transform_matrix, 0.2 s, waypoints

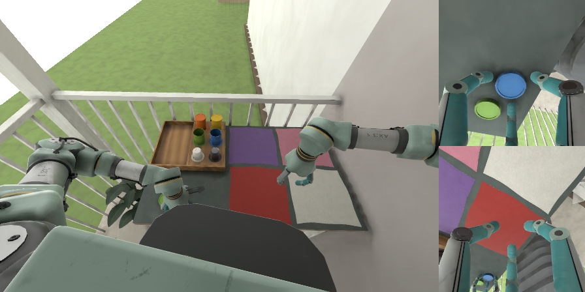R 430 -181 150, 0 0 -100, -99 -15 0, 49, tips 0 -33 147, 28 16 146, -28 17 146. L 286 209 22, 0 0 -100, -54 -84 0, 74, tips 0 45 146, 39 -23 147, -39 -23 146. Base. Head 12 52. Camera 97 15 704, 61 12 -79, 20 -98 0
right matrix: 0.154 -0.988 0.000 0.430 -0.988 -0.154 0.000 -0.181 0.000 0.000 -1.000 0.150; gripper: 0.049; thumb: 0.000 -0.033 0.147; index: 0.028 0.016 0.146; middle: -0.028 0.017 0.146
left matrix: 0.840 -0.543 -0.001 0.286 -0.543 -0.840 -0.001 0.209 -0.001 0.001 -1.000 0.022; gripper: 0.074; thumb: 0.000 0.045 0.146; index: 0.039 -0.023 0.147; middle: -0.039 -0.023 0.146
base: 0.000 0.000 0.000
head: 0.201 0.901

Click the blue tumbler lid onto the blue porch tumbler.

right gripper: 0.050; index: 0.029 0.017 0.146; middle: -0.029 0.017 0.146
left matrix: 0.840 -0.543 0.000 0.286 -0.543 -0.840 -0.005 0.209 0.003 0.004 -1.000 0.016; middle: -0.038 -0.023 0.146
base: 0.000 0.000 0.001
head: 0.203 0.901
